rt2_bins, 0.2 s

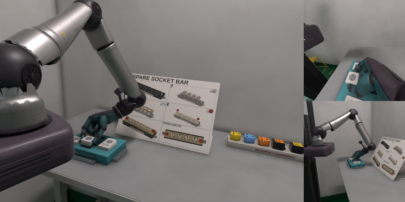R 322 124 62, -69 -21 -69, -29 96 0, 21, tips 15 22 124, 16 71 125, 7 45 63, -11 43 56, -22 42 51. Base. Camera -75 -465 412, 76 59 -28, 62 -78 5

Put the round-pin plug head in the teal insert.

0 128 128 124 128 128 128 240 128 128 128 128 128 128 128 128 128 128 128 128 128 128 128 128 128 128
